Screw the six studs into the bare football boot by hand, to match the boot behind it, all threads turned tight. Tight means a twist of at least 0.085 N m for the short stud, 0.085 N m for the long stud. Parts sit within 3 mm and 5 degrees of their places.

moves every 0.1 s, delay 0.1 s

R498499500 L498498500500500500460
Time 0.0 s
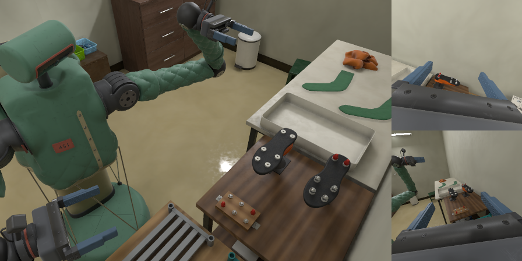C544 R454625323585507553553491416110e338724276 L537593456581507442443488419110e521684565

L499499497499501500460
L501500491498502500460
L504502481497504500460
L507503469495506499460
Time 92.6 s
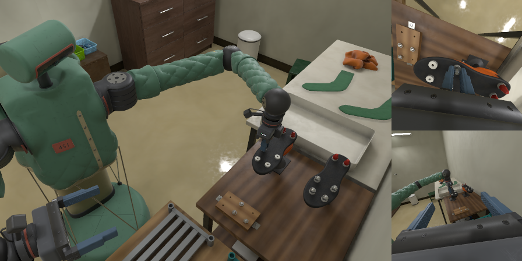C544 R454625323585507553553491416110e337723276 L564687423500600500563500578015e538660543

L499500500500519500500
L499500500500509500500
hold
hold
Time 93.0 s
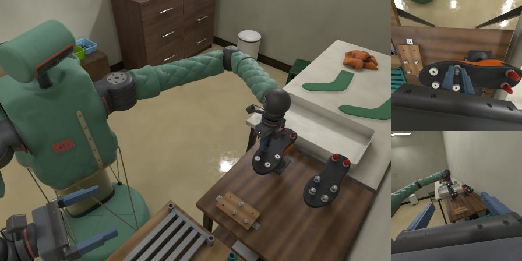C544 R454625323585507553553491416110e337723276 L564687423500600500579500561015e538660543

L499500500500495500510
L499500500500488500509
L499499500500476500500e501498496
L498497500500465500500
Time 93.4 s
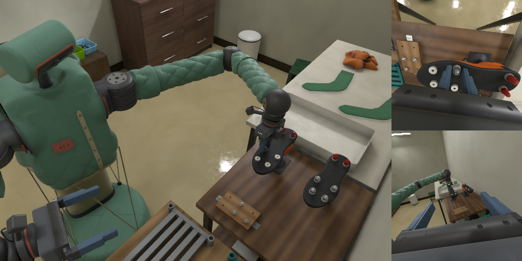C544 R454625323585507553553491416110e337723276 L564687423500600500572500570024e538660543

L498497500500454499500
L498498500500448499500
L499498500500444500500
L499498500499443500500
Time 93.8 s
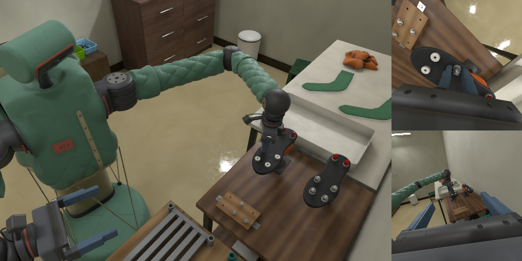C544 R454625323585507553553491416110e337723276 L564687423500600500513500599024e538660543

L499498500499443500500e501499497
L498498500500443500500
L498497500500443500500
L498498500500443500500
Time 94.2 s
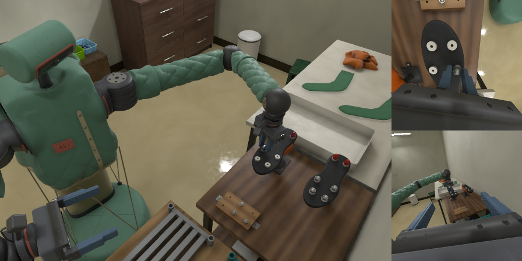C544 R454625323585507553553491416110e337723276 L564687423500600500437500578024e538659543

L499498500500443500500e501498497
L499498500500444500500
L499498500500444500500
L498498500500443500500
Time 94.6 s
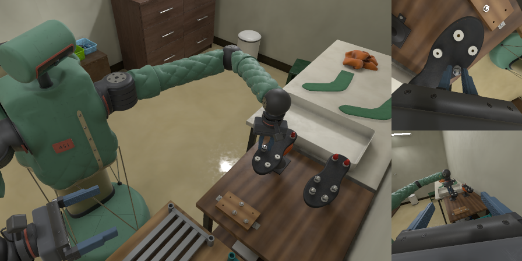C544 R454625323585507553553491416110e337723276 L564687423500600500400500507024e538659543

L498498500500444500500
L499498501500444500500
L499498501500444500500
L499498500500444499500e501498497
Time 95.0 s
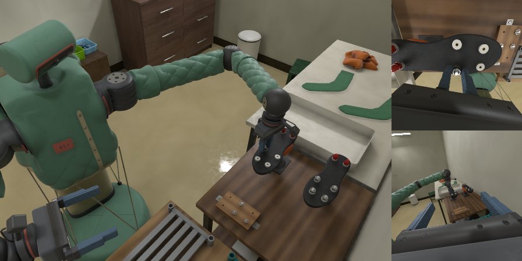C544 R454625323585507553553491416110e337723276 L564687423500600500426500432024e538659543

L498498500500444499500
L498497500500444500500
L498498500500444500500
L499499500500444500500
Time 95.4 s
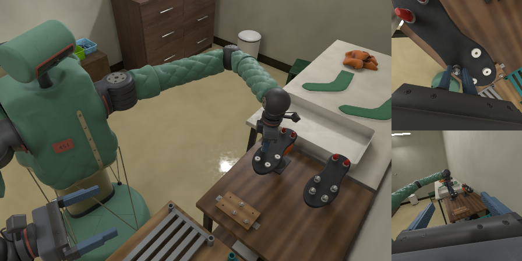C544 R454625323585507553553491416110e337723276 L564686423500600500488500401024e538659543

L499498500500444500500
L499497500500444500500e502498496
L498498500500449500500
L498498500500458500483
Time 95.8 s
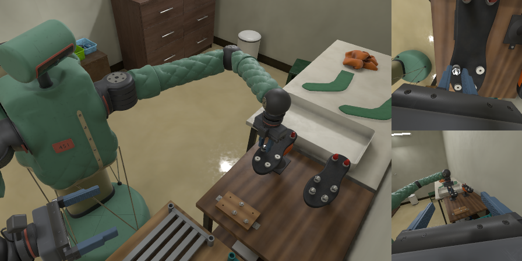C544 R454625323585507553553491416110e337723276 L564686423500600500570500429024e538659543

L499499500500470500500
L499498500500482500500
L499498500500496500500
L499498500500509500500
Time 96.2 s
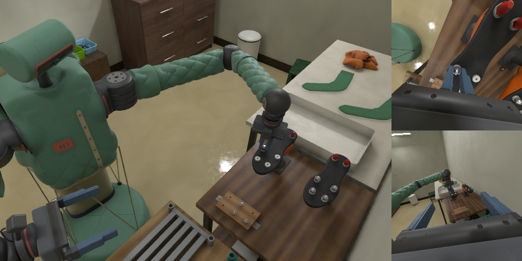C544 R454625323585507553553491416110e337723276 L564687423500600500592500460015e538659543

L499498500500523500500
L499498500500535499500
L499498500499546499500
L499498500499553500500e501499496
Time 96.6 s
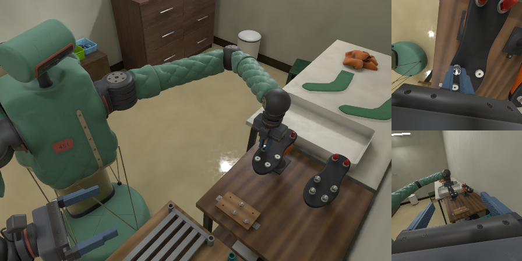C544 R454625323585507553553491416110e337723276 L564687423500600500571500429015e538659543

L500498500500556500500
L500498500500557499500
L500498500500558499500
L500498500500558499500
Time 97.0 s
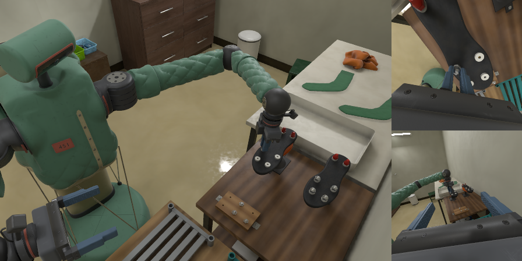C544 R454625323585507553553491416110e337723276 L564687423500600500509500400015e538659543

L500498499500557499500e502499495
L500498499499557499500
L500498499499557500500
L500498499500558500500
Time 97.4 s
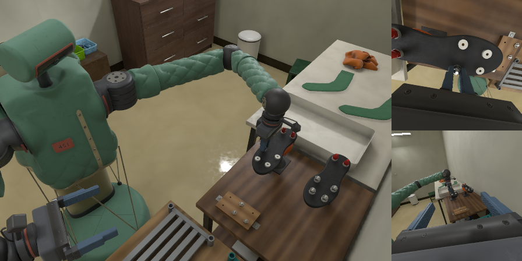C544 R454625323585507553553491416110e337723276 L564687423500600500434500425015e538659543

L499498499500558499500
L499498499499556499500
L499498499499557500500e501499496
L499498499499557500500
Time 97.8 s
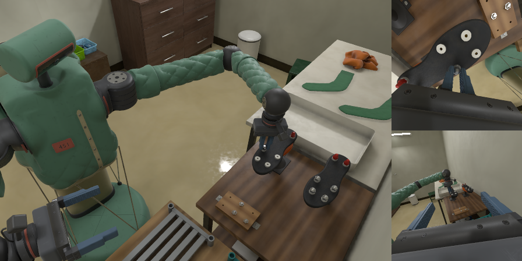C544 R454625323585507553553491416110e337723276 L564687423500600500400500507015e538660543

L499498499499557500500
L499498499500556500500
L499498499500556500500
L498498499499557500500
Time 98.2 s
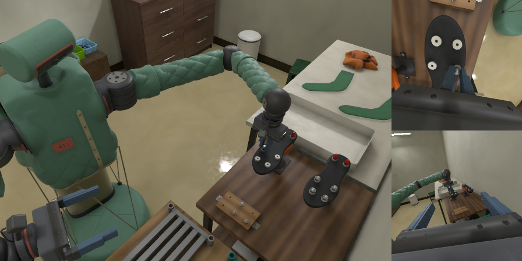C544 R454625323585507553553491416110e336723276 L564687423500600501436499577015e538660543

Re502502500 L498498499499557500500e502499496
L498498499500558500500
L498498499500557500500
L498498499500555500500
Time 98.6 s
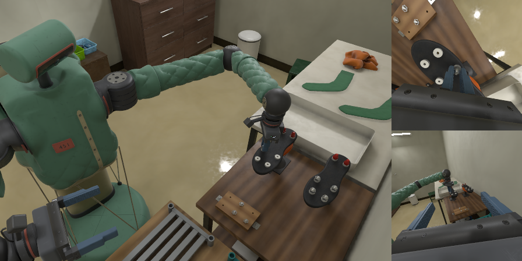C544 R454625323585507553553491416110e336723276 L564687423500600500513500599015e538659543

L498498500500550500500
L498498500500543500500
L498498500500531500500e501499496
L498498500500519500500
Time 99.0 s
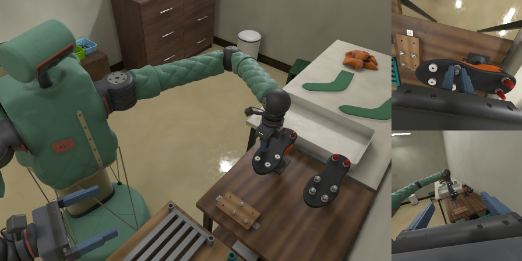C544 R454625323585507553553491416110e336723276 L564687423500600500572500570015e538660543

L499498500500509500500
hold
hold
L499498500500494500510
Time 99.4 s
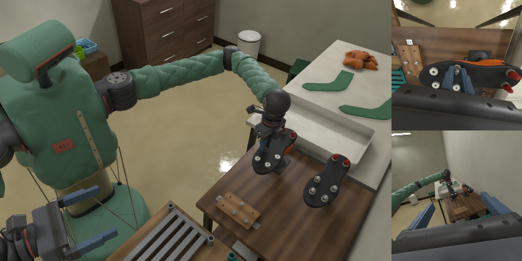C544 R454625323585507553553491416110e336723276 L564687423500600500580500560015e538660543

L499498500500487500509
L498498500500476500500
L498498500499465500500
L498498500499455500500
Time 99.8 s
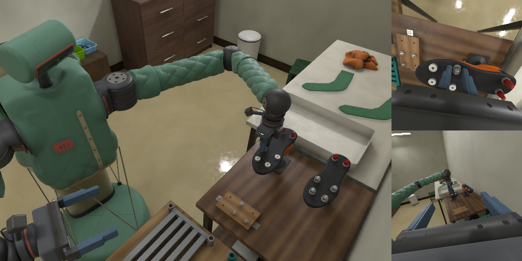C544 R454625323585507553553491416110e337723276 L564687423500600500562500578024e538660543

L499498500500447500500
L499498500500445500500e502498495
Re504504502 L499498500500443500500
L498498501500444500500
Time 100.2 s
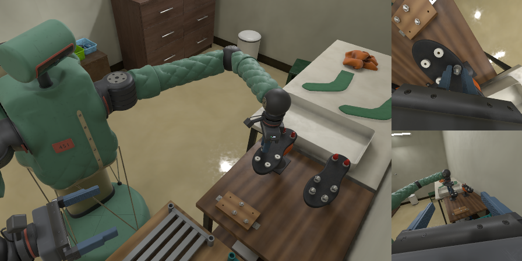C544 R454625323585507553553491416110e336723276 L564687423500600500492500600024e538660543

L498499500500444500500
L499498500500444500500e502498495
L499498500500443500500
L499497500500443500500
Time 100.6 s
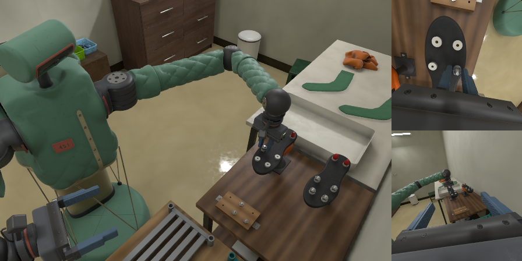C544 R454625323585507553553491416110e337723276 L564687423500600500422500562024e538660543

L498499500500444500500
L498498500500443500500
L499498501500444500500
L499498500500444500500e501498496
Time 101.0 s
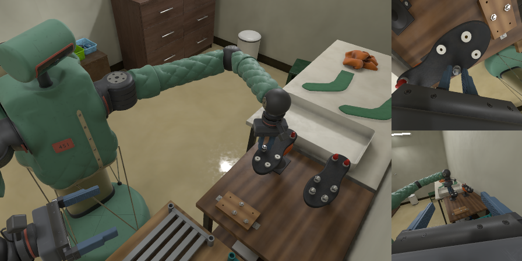C544 R454625323585507553553491416110e337723276 L564686423500600500401500487024e538660543

L499499500500444500500
L498498500500444499500
L498498501500443500500
L499498500500444500500
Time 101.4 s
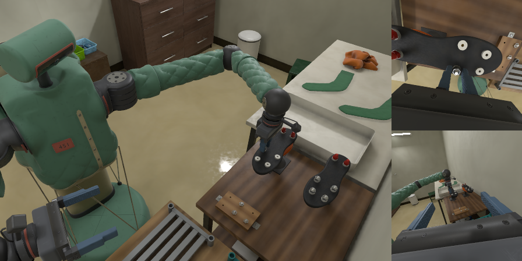C544 R454625323585507553553491416110e337723276 L564687423500600500441500419024e538659543

L499498500500443500500
Re502502500 L498498500500444500500e502498496
L498498500500443500500
L499497500500444500500
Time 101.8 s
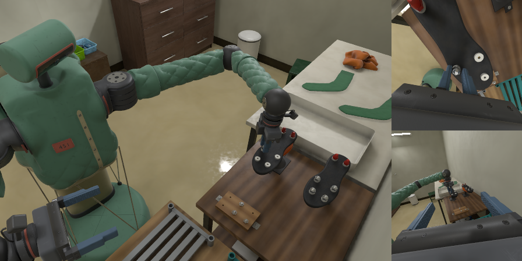C544 R454625323585507553553491416110e337723276 L564687423500600500518500402024e538659543

L499498500500444500500
L499499500500450500500
L499499500500457500483
L498498500500470500500
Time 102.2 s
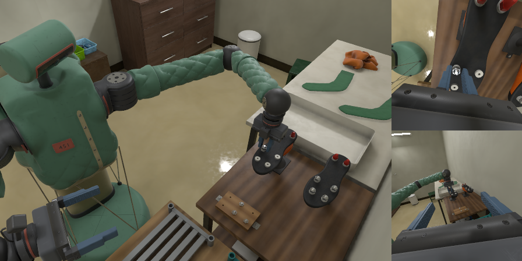C544 R454625323585507553553491416110e337723276 L564687423500600500581500441024e538659543

L498498500500483500500
L499498500500497500500
L499498500500509500500
L499498500500523499500e501498497
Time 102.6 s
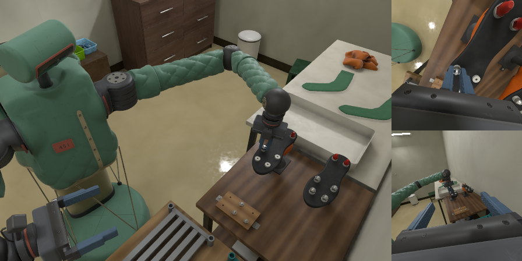C544 R454625323585507553553491416110e337723276 L564687423500600500591500459015e538659543

L499498500500535499500
L499498500500546500500
L499498500500553500500
L499498500500557500500
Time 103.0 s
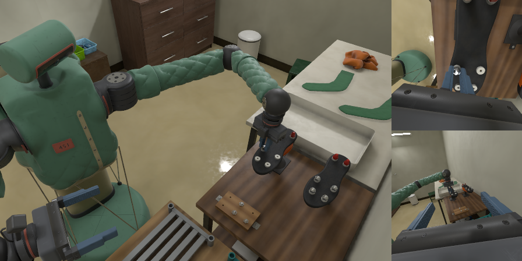C544 R454625323585507553553491416110e337723276 L564687423500600500555500417015e538659543

L499498500500556499500
L499498499499556499500e501498496
L499498499500557500500
L499498500500556500500
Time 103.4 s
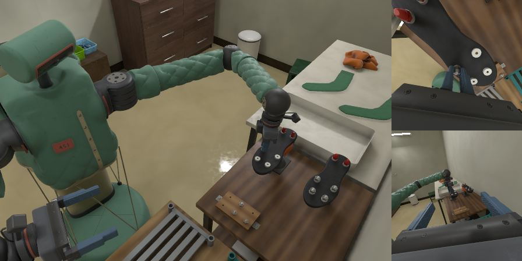C544 R454625323585507553553491416110e337723276 L564687423500600500478500402015e538659543

L499498499500557500500
L499498499499556500500
L499498499499557500500
L499498499499557499500
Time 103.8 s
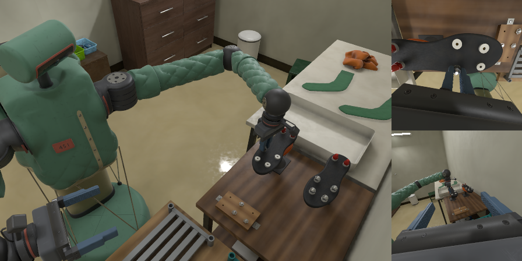C544 R454625323585507553553491416110e337723276 L564687423500600500414500449015e538659543

L499498499499557499500e501499496
L499498499500557500500
L499498499500557500500
L499498499499556500500
